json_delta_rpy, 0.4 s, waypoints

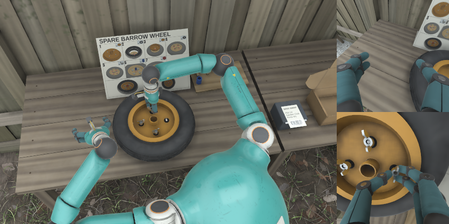R 518 -51 92, 1 0 -100, 94 -34 0, 5, tips 0 -9 145, 12 17 146, -12 9 146. L 543 229 199, 81 -11 -58, -14 -99 -1, 105, tips 0 62 145, 12 -60 147, -12 -60 147. Base. Camera -115 395 1246, 42 -36 -84, -64 -77 1

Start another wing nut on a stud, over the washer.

{"right": {"position": {"x": -1.2, "y": 0.7, "z": -14.5}, "rotation": {"roll": 0.0, "pitch": 0.3, "yaw": -7.0}, "grip": 0.00, "thumb": {"thumb_x": 0.0, "thumb_y": 9.0, "thumb_z": -4.3}, "index": {"index_x": 0.0, "index_y": -7.6, "index_z": -2.1}, "middle": {"middle_x": 0.0, "middle_y": -7.8, "middle_z": -3.2}}, "left": {"position": {"x": -0.2, "y": -0.6, "z": -0.3}, "rotation": {"roll": -0.3, "pitch": 0.6, "yaw": -0.5}, "thumb": {"thumb_x": 0.0, "thumb_y": 0.2, "thumb_z": -0.5}, "index": {"index_x": 0.0, "index_y": -0.7, "index_z": -0.1}, "middle": {"middle_x": 0.0, "middle_y": -0.1, "middle_z": -0.2}}, "base": {"forward": -0.1, "left": 0.1, "turn_left": 0.0}}
